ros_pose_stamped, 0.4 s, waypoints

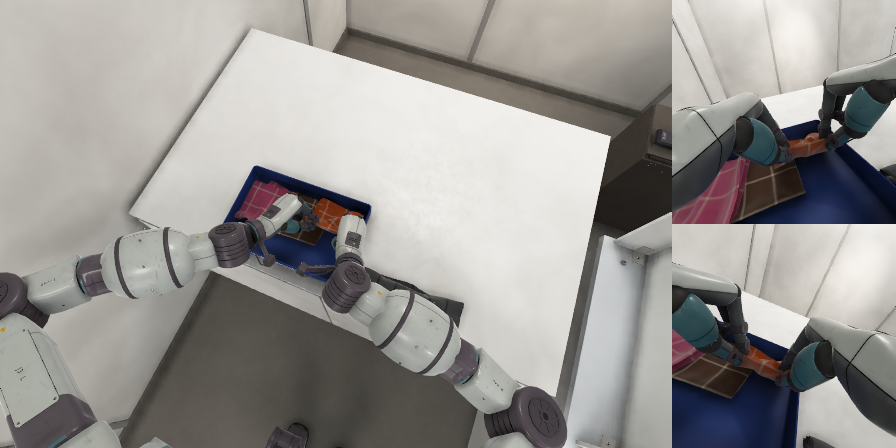R 714 177 887, 22 27 -94, 96 8 25, 0, tips 21 48 155, 25 68 156, 9 56 78. L 708 269 892, 31 -41 -86, -95 -7 -31, 0, tips 21 -46 155, 25 -66 155, 9 -56 79. Base. Camera 419 6 1847, 30 20 -93, 45 -89 -4
right_pose: {position: {x: 0.7140, y: 0.1768, z: 0.8875}, orientation: {x: -0.655, y: -0.735, z: -0.177, w: 0.005}}
right_gripper: {position: 0.0000}
right_thumb: {thumb_x: 0.0215, thumb_y: 0.0476, thumb_z: 0.1545}
right_index: {index_x: 0.0247, index_y: 0.0676, index_z: 0.1559}
right_middle: {middle_x: 0.0089, middle_y: 0.0560, middle_z: 0.0782}
left_pose: {position: {x: 0.7082, y: 0.2693, z: 0.8915}, orientation: {x: 0.681, y: -0.681, z: 0.266, w: 0.037}}
left_gripper: {position: 0.0000}
left_thumb: {thumb_x: 0.0208, thumb_y: -0.0465, thumb_z: 0.1552}
left_index: {index_x: 0.0248, index_y: -0.0659, index_z: 0.1553}
left_middle: {middle_x: 0.0088, middle_y: -0.0561, middle_z: 0.0786}
base: {forward: 0.0000, left: 0.0000, turn_left: 0.000}

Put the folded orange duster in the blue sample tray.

right_pose: {position: {x: 0.7033, y: 0.1753, z: 0.8693}, orientation: {x: -0.658, y: -0.735, z: -0.162, w: 0.021}}
right_thumb: {thumb_x: 0.0226, thumb_y: 0.0674, thumb_z: 0.1479}
right_index: {index_x: 0.0279, index_y: 0.0483, index_z: 0.1488}
right_middle: {middle_x: 0.0090, middle_y: 0.0561, middle_z: 0.0781}
left_pose: {position: {x: 0.6967, y: 0.2695, z: 0.8762}, orientation: {x: 0.688, y: -0.679, z: 0.249, w: 0.056}}
left_gripper: {position: 0.0004}
left_thumb: {thumb_x: 0.0230, thumb_y: -0.0691, thumb_z: 0.1479}
left_index: {index_x: 0.0275, index_y: -0.0485, index_z: 0.1488}
left_middle: {middle_x: 0.0088, middle_y: -0.0561, middle_z: 0.0785}
base: {forward: 0.0000, left: -0.0001, turn_left: 0.000}
